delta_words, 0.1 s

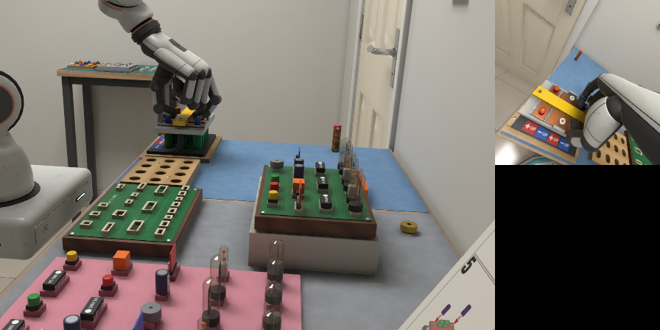R -129 262 1129, -2 100 3, 99 3 -11, 18, tips 25 37 154, 27 91 156, 9 63 92, -14 60 82, -31 57 74. Base. Camera 338, 1 31 95, 100 -4 0

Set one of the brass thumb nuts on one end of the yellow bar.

R up 2 cw 1 close 1t499501500i498504500m500499510r500498507l501499507 B500500500
